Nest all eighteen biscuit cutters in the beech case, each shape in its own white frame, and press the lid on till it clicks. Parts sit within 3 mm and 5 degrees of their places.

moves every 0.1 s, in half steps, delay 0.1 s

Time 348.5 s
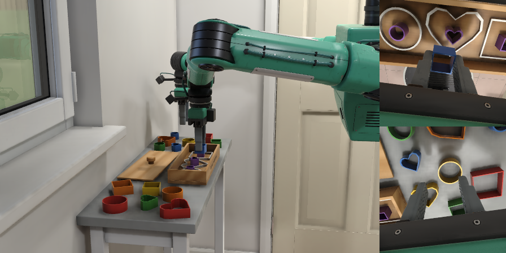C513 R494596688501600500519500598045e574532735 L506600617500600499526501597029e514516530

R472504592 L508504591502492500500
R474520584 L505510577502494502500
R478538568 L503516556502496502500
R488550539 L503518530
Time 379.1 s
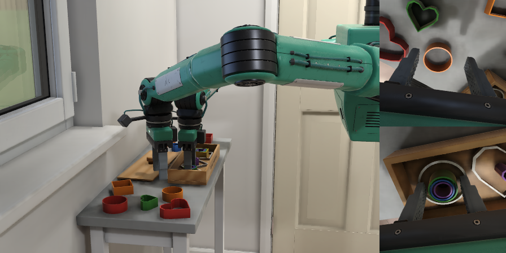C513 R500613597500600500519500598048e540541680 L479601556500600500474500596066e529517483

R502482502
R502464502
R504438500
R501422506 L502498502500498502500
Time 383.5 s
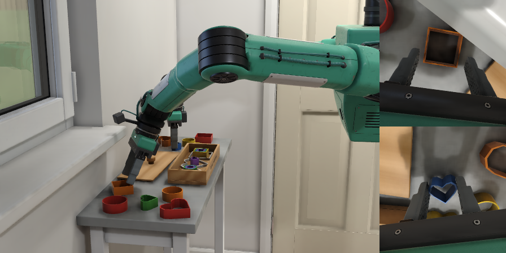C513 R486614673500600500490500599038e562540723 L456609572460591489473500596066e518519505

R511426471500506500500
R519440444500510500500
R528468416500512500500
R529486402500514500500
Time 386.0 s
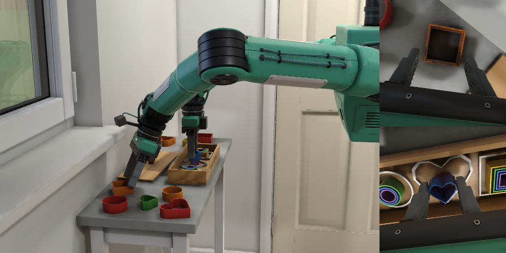C513 R502608620500600500518500598038e547538700 L456611572460591489473500596066e518519505

R504510500 L498506500
R502508502 L498504500
R502508502 L498504500
R502508500 L498506498
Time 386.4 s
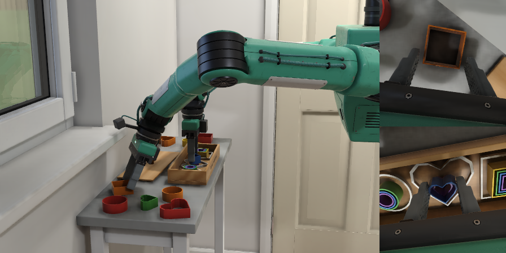C513 R502610620500600500519500598038e547539700 L456613571460591489473500596066e518521505

R502510500 L498506498
R502508500 L500504500
hold
hold
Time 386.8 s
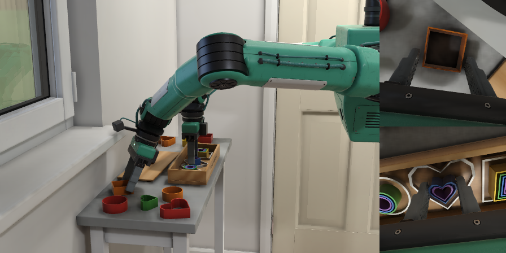C513 R502612620500600500519500598038e547540700 L455614571460591489473500596066e518522506

hold
R502500500500500500510 L502498500500500500479
R502500500500500500506
hold
hold
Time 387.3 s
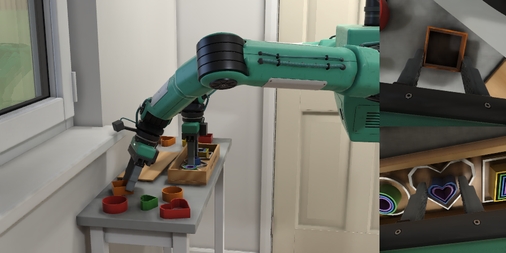C513 R502613620500600500519500598044e547540700 L455614571460591489473500596052e518522506

R502490500 L506490501
R502476500 L512476503
R504454502 L525454510500502500490e504474496
R503430506 L540432520500506500500e509458493
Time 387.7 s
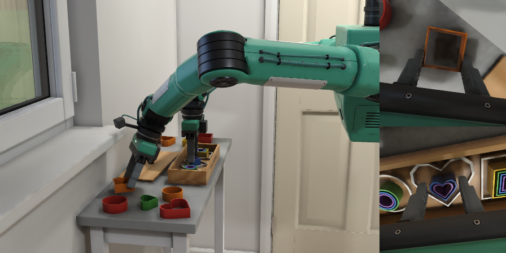C513 R502609620501600500519500598044e547539700 L457611572460591489473500596052e518521505

R501432528 L552430541500510500500e506460505
R500464566 L562452564500512500500e498474526
R495490596 L567478580498514500500e490484545
R497500604 L566492588498516500500e487492555
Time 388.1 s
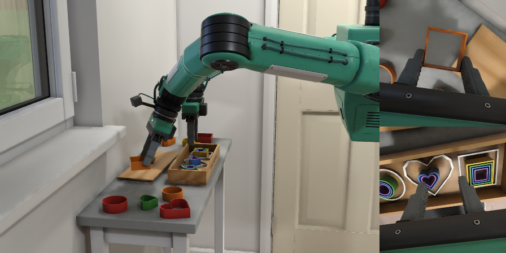C513 R502599629500600500519500598044e550533706 L469599582459591493481499598052e519512506

R497498602500500500515 L566496590500518500500e486498561
R497498600 L568498589500518500500e488498563
R497498600 L568500589500518500500e488504569
R497498600 L566498588500518500500e491502572
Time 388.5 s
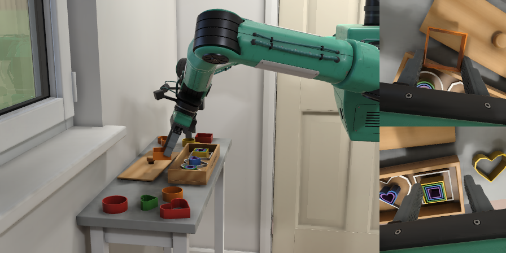C513 R501599652500600500518500598059e560532721 L483599602458591497494500600052e517510519

R497498600502502500500 L568498589502518500500e493506572
R497498598 L566500588502518500500e497504576
R497504596 L566500586500516500500
R498518592 L566500586500516500500
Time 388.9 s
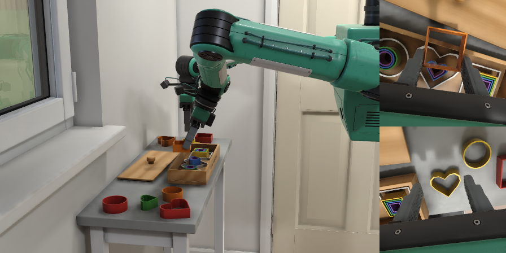C513 R499599674500600500519500598059e570532732 L497599622458591503508500600052e515510535

R497532572 L559506578500514500500
R499546538 L548512563502510500500e506514565
R501544514 L532518541502508500500
R502530502 L516520518
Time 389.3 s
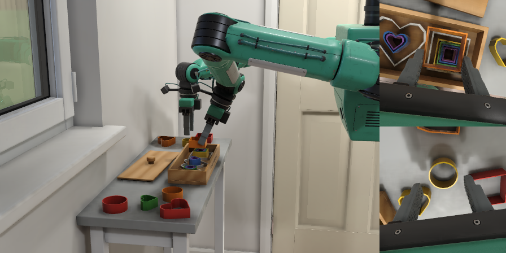C513 R499607688501600500519500598059e576536737 L509601639459591507517500599052e516512551

R502516498 L508516503
R500504496
hold
hold
hold
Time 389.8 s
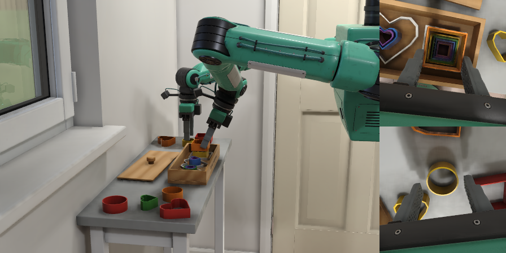C513 R499611688500600500519500598059e576538737 L510604640459591508518500598052e517515554

hold
L500498498
R500496496 L500498496
L500498496
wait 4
R502500498 L504500500500502500500
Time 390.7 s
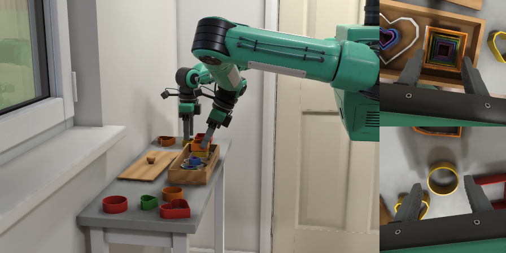C513 R499611688500600500519500598059e576538736 L510604640459591508518500598052e516515554

R502502500 L504504500
R502504500 L502506498
R500506498 L502508498
R500506498 L502510498
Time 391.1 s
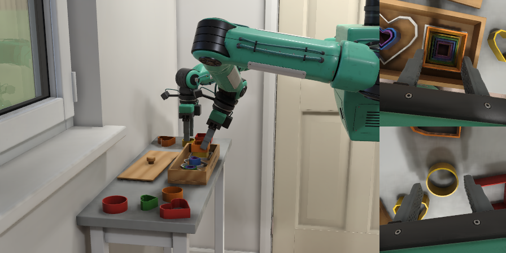C513 R499612688500600500519500598059e576538737 L510605640459591508519500598052e516515554

R502506498 L502510498
R502506498 L502508498
R502506498 L502508500
R502506498 L502510498
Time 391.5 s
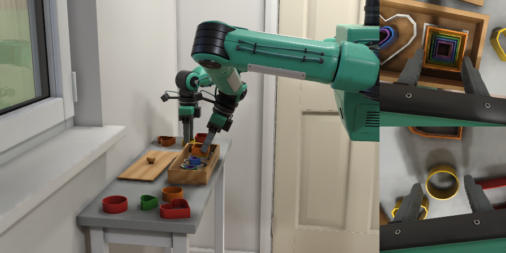C513 R499614688500600500519500598059e576539736 L510608640459591508519500598052e516517555

R502506498 L500510498
R502506498 L500510498
R500504498 L502508498
R500502498 L502504498
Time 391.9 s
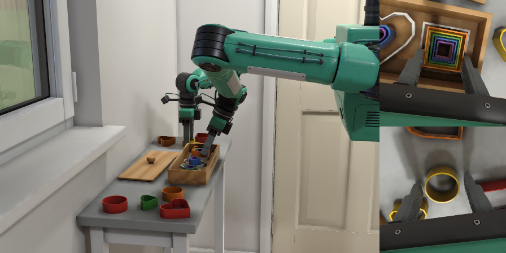C513 R499615688500600500519500598059e576540736 L510610641459591508519500598052e516519555

hold
hold
hold
R502498498500500500479 L502498498500500498510
L502498498500500498506
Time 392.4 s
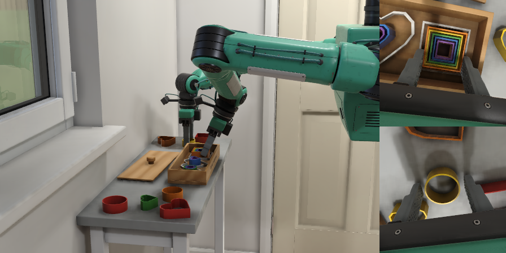C513 R499616688500600500519500598059e576540736 L510611641459591508519500598052e516519556

hold
hold
L500490496
R502496498500500500490 L500474496e502482498
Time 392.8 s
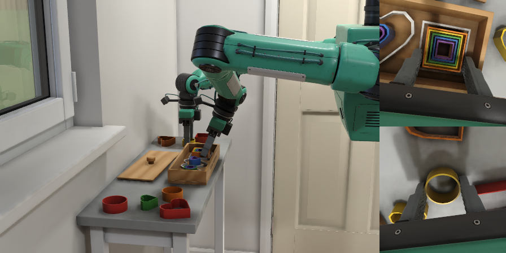C513 R499616688500600500519500598046e576540736 L510611641460591508519500598058e516520555

R502488498 L500448498e505466494
R502474498 L502420498e505454484
R501452490 L492424473500498498500e502458460
R502428476 L474456433501496494500e495476427
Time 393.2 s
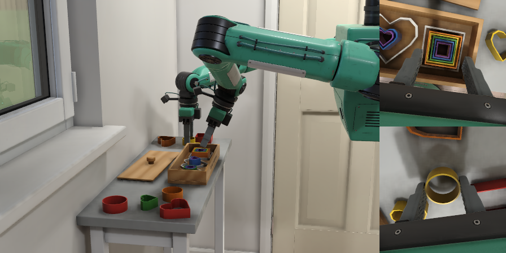C513 R499614688500600500519500598046e576539736 L510600641460591508519500598058e517512553

R503432450 L460484406499494490500e492492407
R501456420 L457496398499492490500e495502401
R501480402 L457500400499492490504e499506401
R503492398 L459500400499492488500e505506404
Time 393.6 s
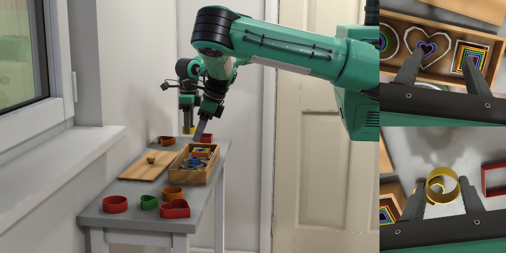C513 R499601678500600500519500598046e572534734 L503594623465594506515499599058e516509534

R504498394 L459498400499492488500e509510404
R504498394 L459498400499492488500e514508411
R504498394 L459500400499490486500
R503498396e450500437 L459498402499490486500
